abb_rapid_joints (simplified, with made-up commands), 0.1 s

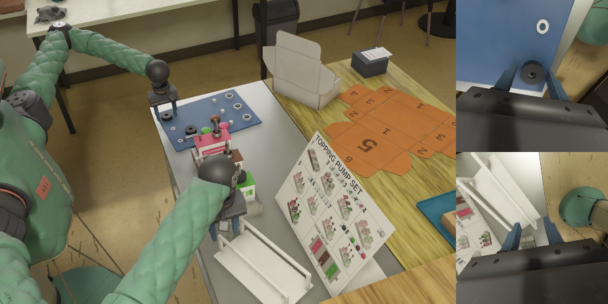R joints 119 61 -108 120 -74 90 -43, 640 -298 202, 0 0 -100, -99 -17 0, 46. L joints 96 89 -101 133 87 -86 -32, 507 464 22, 0 0 -100, -97 -23 0, 61. Torso joints 520. Camera 597 -959 1082, 8 73 -68, 99 -16 -6
T_ROB_R: MoveAbsJ [119.4,61.1,-108.0,120.3,-74.4,89.9,-42.5], v10, fine, tool0;
T_ROB_R: g_MoveTo 45.8;
T_ROB_L: MoveAbsJ [96.3,88.9,-101.1,132.9,86.5,-86.3,-32.4], v10, fine, tool0;
T_ROB_L: g_MoveTo 60.7;
Set_torso [519.9];

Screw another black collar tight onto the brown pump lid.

T_ROB_L: MoveAbsJ [96.3,88.9,-101.1,132.9,86.6,-86.3,-32.4], v10, fine, tool0;
T_ROB_L: g_MoveTo 41.7;
